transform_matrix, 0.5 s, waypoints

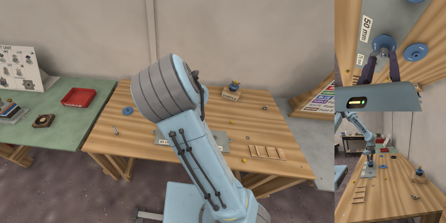R 433 132 86, -1 1 -100, 78 63 0, 32. Base. Camera 17 194 653, 65 8 -76, 12 -99 0
matrix: -0.630 0.777 -0.008 0.433 0.777 0.630 0.006 0.132 0.010 -0.003 -1.000 0.086; gripper: 0.032
base: 0.000 0.000 0.000

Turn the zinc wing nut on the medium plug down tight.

matrix: -0.990 0.143 -0.007 0.422 0.143 0.990 0.001 0.139 0.007 0.000 -1.000 0.100
